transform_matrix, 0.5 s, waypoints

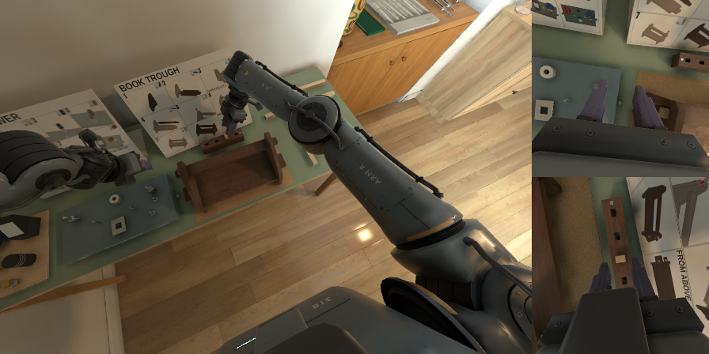R 684 -55 99, 0 46 -89, 100 1 0, 34. L 573 253 195, 42 -1 -91, -3 -100 0, 40. Base. Camera 211 -22 703, 33 -14 -93, -39 -92 0
right matrix: -0.012 1.000 -0.001 0.684 0.890 0.011 0.455 -0.055 0.455 0.004 -0.890 0.099; gripper: 0.034
left matrix: 0.905 -0.027 0.424 0.573 -0.026 -1.000 -0.008 0.253 0.424 -0.003 -0.905 0.195; gripper: 0.040
base: 0.000 0.000 0.000

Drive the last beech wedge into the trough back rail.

right matrix: 0.006 1.000 0.002 0.683 0.886 -0.006 0.464 -0.050 0.464 -0.001 -0.886 0.057
left matrix: 0.905 -0.026 0.424 0.573 -0.024 -1.000 -0.010 0.253 0.424 -0.001 -0.906 0.194
